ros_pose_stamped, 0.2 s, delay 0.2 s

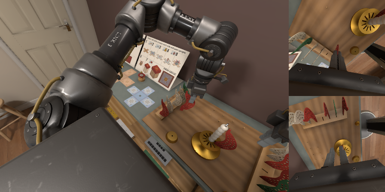R 488 -109 232, 0 0 -100, -100 4 0, 16. L 520 157 189, 0 0 -100, -91 -42 0, 1. Base. Camera 104 59 593, 48 50 -72, 72 -69 0
right_pose: {position: {x: 0.4881, y: -0.1091, z: 0.2317}, orientation: {x: -0.694, y: 0.720, z: 0.001, w: 0.002}}
right_gripper: {position: 0.0161}
left_pose: {position: {x: 0.5202, y: 0.1572, z: 0.1892}, orientation: {x: 0.843, y: -0.538, z: 0.001, w: 0.001}}
left_gripper: {position: 0.0011}
base: {forward: 0.0000, left: 0.0000, turn_left: 0.000}

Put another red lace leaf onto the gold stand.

right_pose: {position: {x: 0.5499, y: -0.2100, z: 0.2112}, orientation: {x: -0.694, y: 0.720, z: 0.000, w: 0.001}}
left_pose: {position: {x: 0.5381, y: 0.0887, z: 0.2032}, orientation: {x: 0.992, y: -0.129, z: -0.001, w: 0.000}}
left_gripper: {position: 0.0002}
